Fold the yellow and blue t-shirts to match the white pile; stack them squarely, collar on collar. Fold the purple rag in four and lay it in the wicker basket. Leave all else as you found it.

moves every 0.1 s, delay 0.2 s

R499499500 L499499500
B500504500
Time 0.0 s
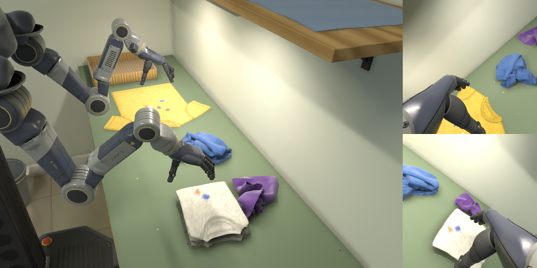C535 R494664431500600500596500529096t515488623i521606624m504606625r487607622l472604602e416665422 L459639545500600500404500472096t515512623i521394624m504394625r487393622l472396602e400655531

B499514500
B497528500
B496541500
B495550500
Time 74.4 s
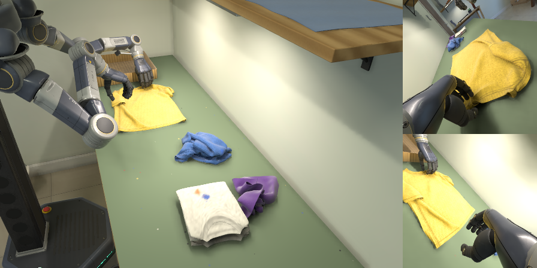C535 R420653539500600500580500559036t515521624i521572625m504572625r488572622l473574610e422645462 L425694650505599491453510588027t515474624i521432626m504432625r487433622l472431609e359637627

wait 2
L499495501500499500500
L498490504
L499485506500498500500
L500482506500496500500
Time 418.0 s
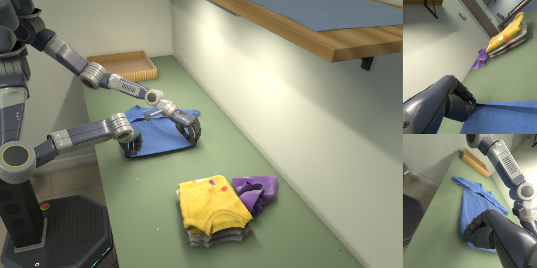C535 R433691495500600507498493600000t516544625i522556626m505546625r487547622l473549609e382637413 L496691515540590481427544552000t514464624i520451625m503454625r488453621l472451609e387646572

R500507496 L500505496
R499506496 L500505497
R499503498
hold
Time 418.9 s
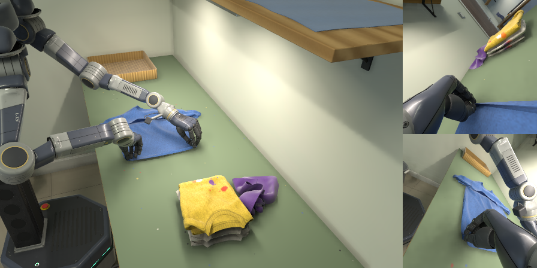C535 R434694493500600507498493600000t516544625i522556626m505546625r487547622l473549609e380638413 L496694513540590481427544552000t514464624i520451625m503454625r488453621l472451609e388645569

Rt499484499i499509499m500519500r500515501l499516500 Lt500508501i499485501m500485501r500484501l500485500
Rt500482499i500510499m500517500r500517501l500515500 Lt501510501i500482501m500486500r501490499l501488500
Ri500508500r501508499l502507499 Lt500508501i500490499m500491500r500491499l501494499
Rt500495500m500503500r501504499l501505500 Lt500503500i500497499m500495500l501495499
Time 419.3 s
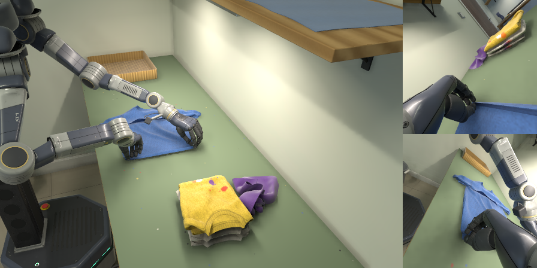C535 R434694493499600507498493600010t515536624i521561625m504561625r487560623l471562610e380638413 L496694513540590481427544552011t515467624i521441626m504441625r487440622l472439610e388645569

Rr500501499
Rl500502500 Lt500502501l500497500
hold
hold
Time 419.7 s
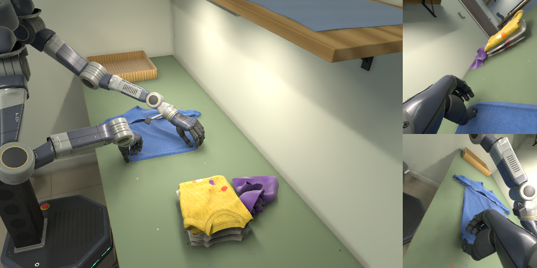C535 R434694493500600507498493600025t515527624i521567625m504567625r487567622l472569610e380638413 L496694513540590481427544552022t515471624i521434625m504435625r487434621l473432609e388645569

hold
hold
Lt500503500
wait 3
R499496498t500495500i500505500m500505500r500505500l500505500 L499495498500500501500t500509500i500495500m500495500r500495500l500495500
R500491496t500494500m500506500r500506500l500506500 L500491496t500511500i500494500m500494500r500494500l500494500
R500486495 L501485496501500501500t500508500
R499482497i500502500 L501481498501500502500t500501500
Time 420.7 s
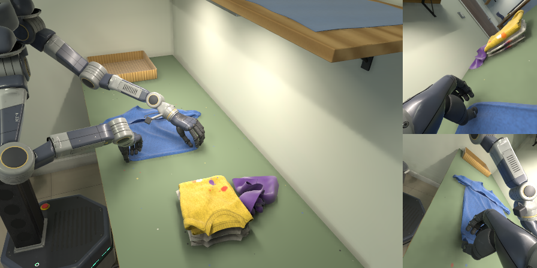C535 R434693492500600507498493600029t515525624i521569625m504569625r487569622l472572609e380637412 L496693512539590481426543552029t515476624i521432625m504432625r487432621l472429609e389644568

R499480501 L499478501501500502500t500497500
R498480507e508491497 L496479506502501503500
R496478518500501500500e514491499 L492477516502502504500
R493476529e519492502 L489475526502502505500
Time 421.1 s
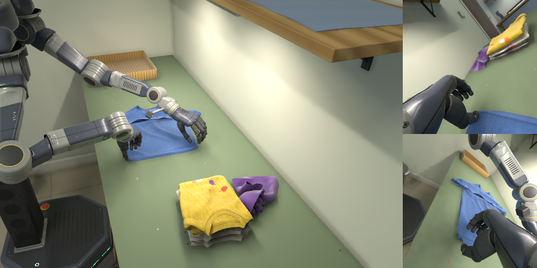C535 R434685492500600507498493600036t515521624i521572625m504572625r487573622l472575609e381634411 L497685512536592483425540553035t515479624i521429625m504429625r487428621l472426609e390642571

R491476538500501499500 L485476534502502505500
R490477544 L482476540502502505500
R490479548500501500500 L480479544503502505500
R490483548e539494523 L480483544503502505500e492502528
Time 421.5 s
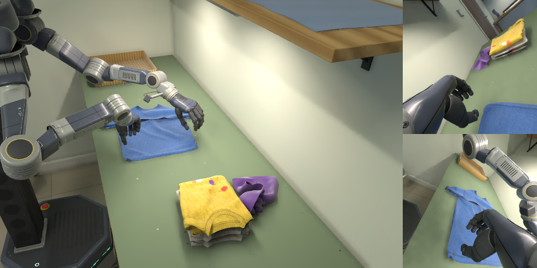C535 R431675506500600507500493600036t515521624i521572625m504572625r487573622l472575609e393631414 L492675524529594485424533556034t515478624i521429625m504429625r487428621l472426609e387645582

R491490545500501500500e536495526 L481489542502503505500
R492495542e532498528 L482495539502503505500
R492498540500501500500e529499530 L482498537502503505500
R492499538499501500500 L482499537502503504500
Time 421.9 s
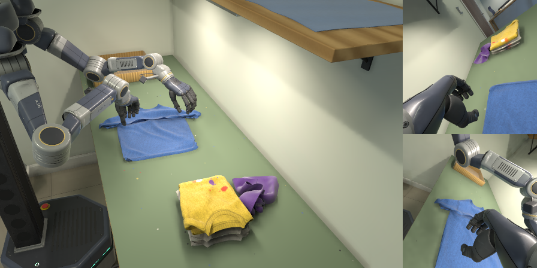C535 R428669526500600506501494600036t515521624i521572625m504572625r487573622l472575609e409629425 L484669543522597488424525560034t515478624i521429625m504429625r487428621l472426609e383647593

R493500538 L482500537502503504500
R494501538499500499500 L481501537502503504500
R494502538498500499500 L481502537502503504500
R494503538e518496539 L481502537502503504500
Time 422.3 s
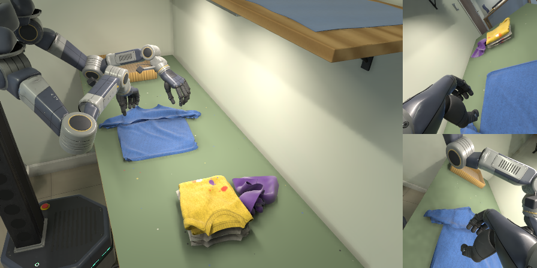C535 R425669543499600505502495600036t515521624i521572625m504572625r487573622l472575609e420628441 L476669560516598490425518564034t515478624i521429625m504429625r487428621l472426609e378649601

R494504538499500500500 L481504537502503504500
R494505538499500500500 L481505537502503503500
R494507538 L480507538502502503500
R494508536499500499500 L480508537502502504500
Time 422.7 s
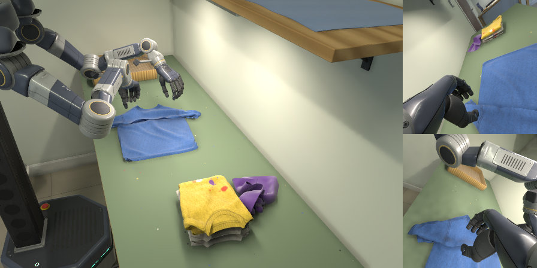C535 R423671561499600502501498600036t515521624i521572625m504572625r487573622l472575609e427627459 L467671577510599493427513567034t515478624i521429625m504429625r487428621l472426609e373650606

R496508529e503497531 L484508530502502503500
R497506520500500500500 L489506521501502502500
R498503509 L493503510
hold
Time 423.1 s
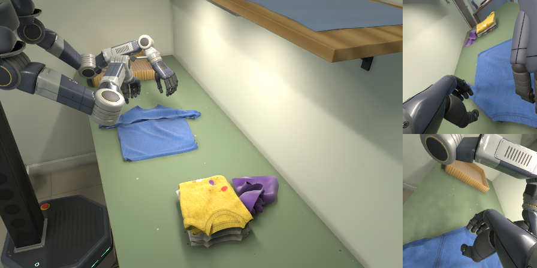C535 R422674575500600500501500600036t515521624i521572625m504572625r487573622l472575609e429627473 L460674592506600495429508570034t515478624i521429625m504429625r487428621l472426609e368650610

hold
R499499499
hold
hold
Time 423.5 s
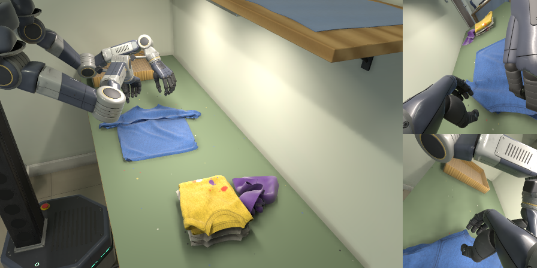C535 R421675577500600500501500600036t515521624i521572625m504572625r487573622l472575609e428627473 L459675593505600495429507571034t515478624i521429625m504429625r487428621l472426609e368651610

L500499499
L500499498
hold
hold
hold
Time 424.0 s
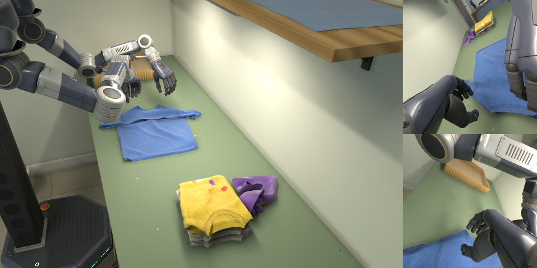C535 R421675577500600500501500600036t515521624i521572625m504572625r487573622l472575609e428627473 L459675593505600495429507570034t515478624i521429625m504429625r487428621l472426609e368650610

R498503500500498500500t500499500i500501500m500501500r500501500l500501500 L501503498501503501500t500502500i500498500m500498500r500498500l500498500
R496507500500495500500 L503507497501507501500
R494511500500492500500 L505510496502510501500
R493514501500490500500 L505513495502512501500
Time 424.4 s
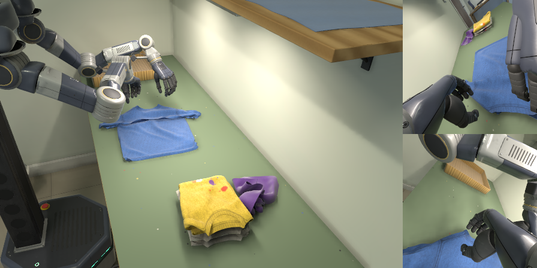C535 R421676577500600500498500600037t515521624i521573625m504573625r487573622l472575609e428628473 L460677593504600496433506574037t515479624i521427625m504427625r487427621l472425609e370649610

R493515501500489500500 L505515495502514501500
R495515500500489500500 L504515495503514501500
R496515500500490500500 L503514497503513501500
R497514500501491500500 L502514497502511501500
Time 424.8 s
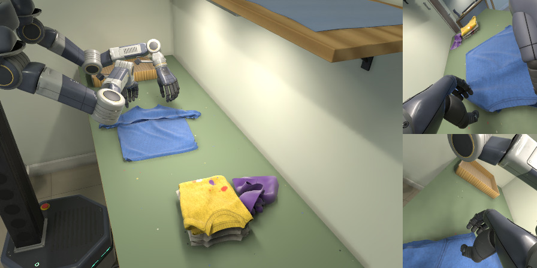C535 R418683578500600500481500598038t515521624i521573625m504573625r487574622l472576609e427631475 L462683591501600499449502586038t515479624i521427625m504427625r487426621l472424609e376644609

R498514500501492500500 L500515498501508501500
R498515500500494500500e498504504 L499515498500506500500
R498515500500495500500 L500514499500505500500
R499513499500496499500 L500513499500504500500
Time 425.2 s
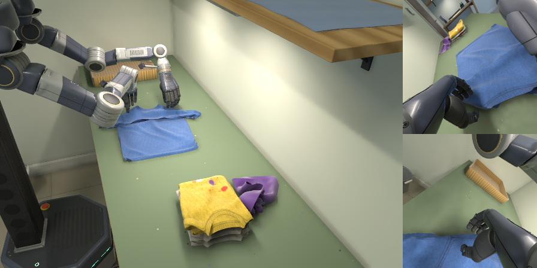C535 R417690578500600500470500595038t515521624i521573625m504573625r487574622l472576609e425633477 L463690590500600500462500592038t515479624i521427625m504427625r487426621l472424609e380642607

R499511499500497500500 L499510499500503500500
R499508499500497500500 L499507499500503500500
R499503499 L499503499
hold
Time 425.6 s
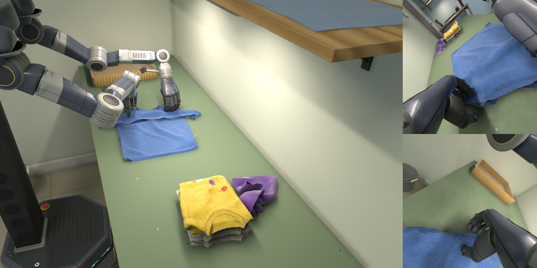C535 R417695578500600500464500593038t515521624i521573625m504573625r487574622l472576609e424636478 L463695590500600500467500594038t515479624i521427625m504427625r487426621l472424609e383640606

Li500500501
hold
Lm501499501
Rt500503500i500497500m500496500r500495500l500496500 Lt500496500i500504500m500503500r500504500l500504500
Rt500504500i500496500m500495500l500495500 L499502500501500500500i500506500m500505500r500505500l500505500
Ri500496500m500495500r500494500l500495500 Lt500496500m500505500l500505500
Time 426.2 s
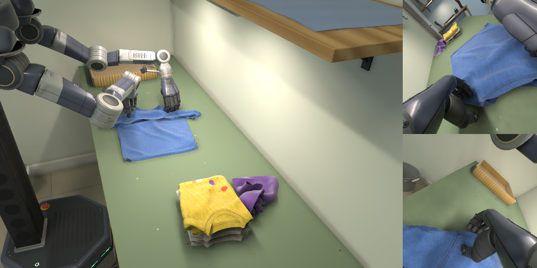C535 R417695578500600500464500593037t515521624i521573625m504573625r487573622l472575609e424636478 L463695590500600499468501595036t515479624i521428626m504428625r487427621l472425609e383640606

Rt500504500i500496500m500495500r500494500l500495500 Lt500497500i500506500m500505500r500505500l500505500
Rt500504500i500496500m500495500r500494500l500495500 L498502501t500497500i500507499m500505500r500505500l500505500
Rt500504500i500496500m500495500r500494500l500495500 Lt500497500m500505500r500505500l500505500
Rt500505500i500496500m500495500r500494500l500494500 Lt500497500i500507499m500505500r500505500l501505500
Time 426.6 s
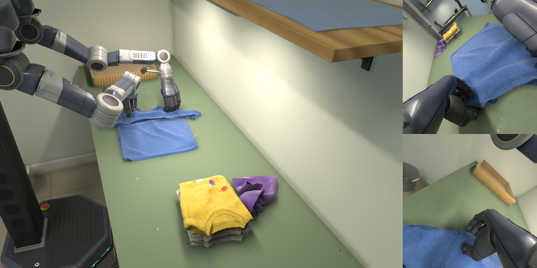C535 R417695578500600500464500593028t515524624i521567625m504566625r487565622l472568609e424636478 L464695590500600500468501595026t515474624i521433626m504434625r487434621l472432609e383640605

Rt500505500i500496500m500495500r500494500l501494500 Lt500496500i500505500m500505500r500505500l501505500
Rt500506500i500496500m500495500r500494500l501494500 Lm500505500r500505500l500505500
R499501500t500506500i500496500m500495500r500494500l500494500 Lt500496500i500505500m500505500r500505500l500505500
Rt500507500i500495500m500495500r500494499l500495500 Lt500496500i500506500m500505500r500505500l500505500
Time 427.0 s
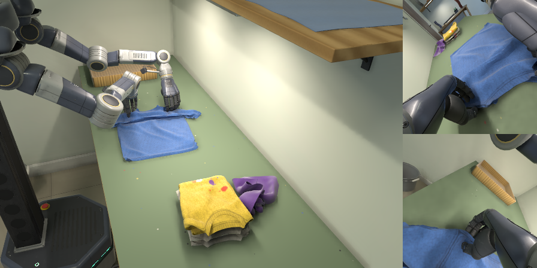C535 R417695578500600500464500593019t515527625i521562625m504560625r487558622l473561609e424635478 L464695590500600500468500595016t515470624i521438626m504440625r487440621l473438609e383640605

Rt500508499i500495500m500495500r500494499l500495500 Lt500496500i500506500m500505500r500505500l500505500
Rt500503499i500495500m500494500r500494500l500494500 Lt500496500i500507499m500505500r500505500l500505500
Ri500495500m500494500r500495500l500494500 Lt500496500i500508499m500505500r500505500l500505500
Ri500495500m500494500r501496500l500495500 Lt500495500i500507499m500506500r500505500l500505500
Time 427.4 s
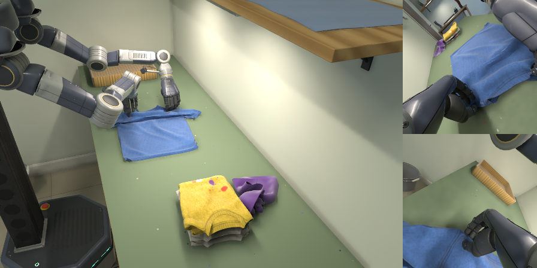C535 R417695578500600500464500593009t515531625i521557625m504553626r487551622l472554610e424635478 L464695590500600500468500595007t515466624i521443626m504446626r487446622l472444609e383640605

Ri500495500m500495500 Lt500495500i500507499m500506500r500505500l500505500
Ri500494500 Lt500495500i500507499
Ri500494499 Lt500494499
Rt500507499i500497499m500497499 Lt500492499
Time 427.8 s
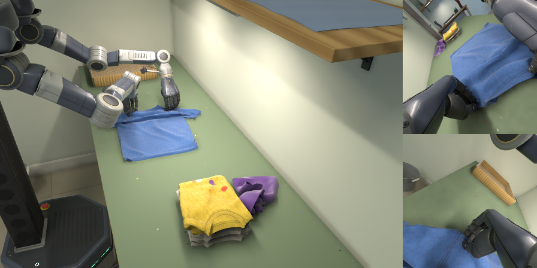C535 R417695578500600500464500593005t515530625i521551626m504548626r488547622l472549610e424636478 L464695590500600500468500595000t515463625i522449626m504451626r487452622l472450609e383640606

Rt501512498i499497499m501497498 Lt500492498i499504499m500503499
Rt501515496i499496498m501496497 Lt501488496i499506498m500504498
Lt501484495i498508497m501505498
Rt501513497i500495498m500496498
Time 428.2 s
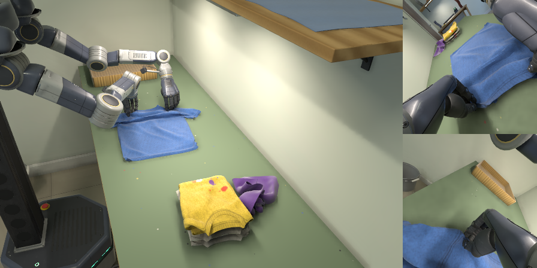C535 R417695578500600500464500593001t515533625i521549625m504548626r488547622l472549610e424636478 L463695590500600500468500595000t515463625i522450625m503452626r487452622l472451609e383640606

Rt501512497
hold
Ri499494498
hold
R499501500t501514495i499493497m501495497 Lt502484494i500509496m500505497
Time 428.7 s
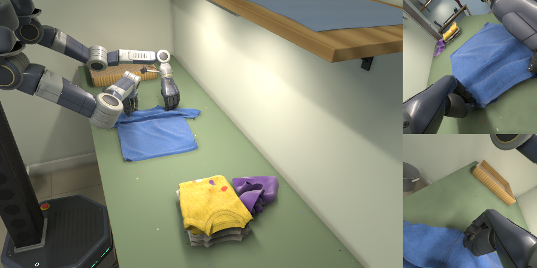C535 R417695578500600500464500593000t515534625i521549625m504548626r488547622l472549610e424636478 L464695590500600500468500595000t514462625i521450625m504452626r487452622l472451609e383640606

R499499501t502516495i499492497 L498500502t502482493i499510496
R498497503 L497498504499499500500
R497495505500501500500 L497495506499498500500
R496493506i500492497 L497492507499498500500
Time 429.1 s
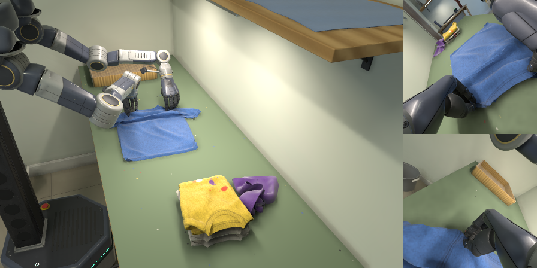C535 R417695579500600500464500593000t515534624i520549625m504548626r488547622l472549610e424635479 L463695591500600500467500595000t514461625i521450625m504452626r487452622l472451609e383640606

R496492506 L497491507499498499500
R496492505500501500500 L497492507499499499500
R497493504 L497493505499499500500e500495506
R498495503 L498495503499499500500
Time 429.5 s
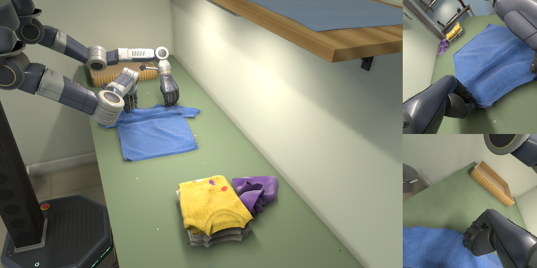C535 R416692581500600500465500594000t515534625i521549625m504548626r488547622l472549610e425634481 L462692594501600498465502594000t514461625i520450625m504452626r487452622l472451609e381640608

L499497502
hold
R499499499
hold
